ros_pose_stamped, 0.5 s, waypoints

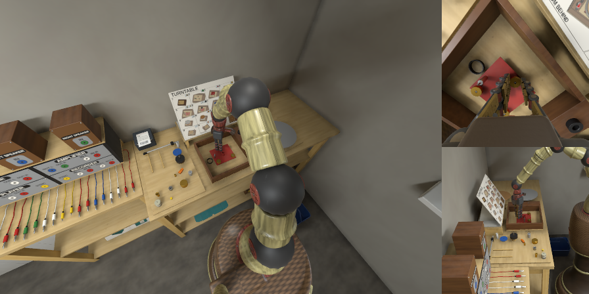R 618 -87 64, 0 0 -100, 78 -62 0, 25. Base. Camera 48 160 899, 54 -24 -81, -41 -91 0
pose: {position: {x: 0.6185, y: -0.0866, z: 0.0639}, orientation: {x: 0.901, y: 0.434, z: -0.003, w: 0.001}}
gripper: {position: 0.0250}
base: {forward: 0.0000, left: 0.0000, turn_left: 0.000}

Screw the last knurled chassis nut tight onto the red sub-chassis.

pose: {position: {x: 0.6177, y: -0.0863, z: 0.0641}, orientation: {x: 0.997, y: -0.079, z: -0.001, w: 0.004}}
gripper: {position: 0.0195}
